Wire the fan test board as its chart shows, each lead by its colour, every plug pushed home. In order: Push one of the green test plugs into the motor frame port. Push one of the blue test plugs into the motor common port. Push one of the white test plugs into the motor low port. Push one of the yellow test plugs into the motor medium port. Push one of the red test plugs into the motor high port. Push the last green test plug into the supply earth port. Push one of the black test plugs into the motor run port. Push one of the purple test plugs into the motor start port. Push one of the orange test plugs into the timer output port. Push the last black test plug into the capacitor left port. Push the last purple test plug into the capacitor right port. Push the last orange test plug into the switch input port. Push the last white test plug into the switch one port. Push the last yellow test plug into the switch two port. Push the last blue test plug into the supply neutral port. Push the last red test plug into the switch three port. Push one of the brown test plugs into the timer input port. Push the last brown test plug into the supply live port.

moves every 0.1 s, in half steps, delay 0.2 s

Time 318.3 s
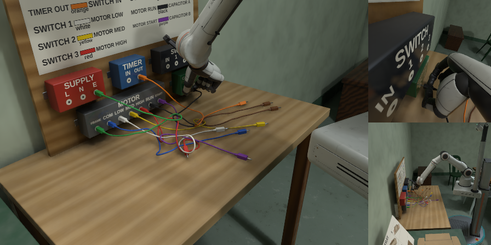C530 R502615512467590530567500574000t525552654i528579656m509564589r485561579l468560572e560485421

hold
hold
R496496501
R493496502
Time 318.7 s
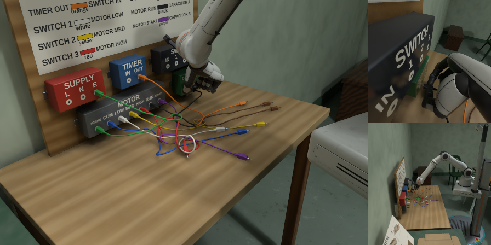C530 R502615512467590530567500574000t525552654i528579656m509564589r485561579l468560572e560485421

R491496501
R489494501
R489496501
R489496502t504520488
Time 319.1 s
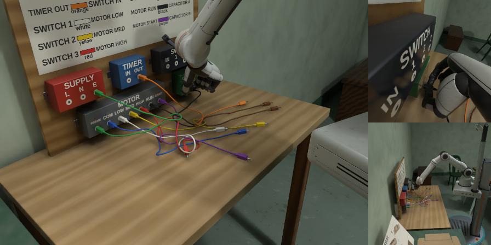C530 R501615512467590530567500574000t525553654i528579656m509564589r485561579l468560572e560485421

R489496502
R487496502
R486494504
R485494506
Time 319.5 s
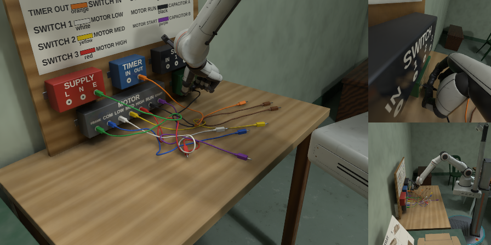C530 R500615513467590530567500574000t525553654i528580656m509564589r485561579l468560572e560486421

R483494507
R483494507t502518491i502481489
R484494505
R486494504
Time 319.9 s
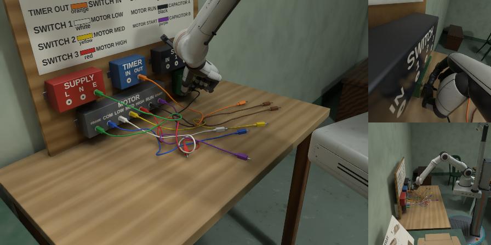C530 R499615513467590530567500574000t524553653i526580656m509564589r485561579l468560572e559487422

hold
hold
hold
hold
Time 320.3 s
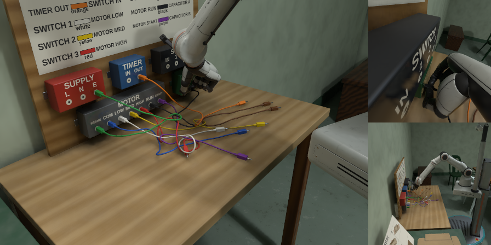C530 R499615514467590530567500574000t524553653i526580656m509564589r485561579l468560572e559487422

hold
hold
hold
hold
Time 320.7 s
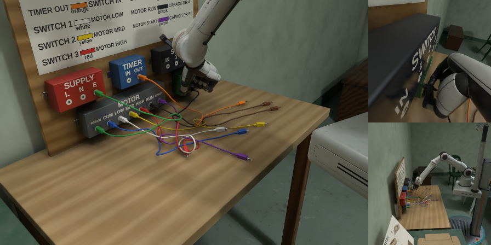C530 R499615514467590530567500574000t524553653i526580656m509564589r485561579l468560572e559487422

hold
hold
R494496504t503515492i504483490
R499496504t501507497i501492497
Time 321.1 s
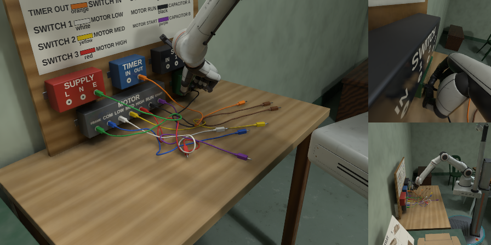C530 R499615514467590530567500574000t524553653i526580656m509564589r485561579l468560572e559487422

R499494504t500499500i499500500
Ri499501500
R497496501t500499500i499502500
Rt500498500i499502500
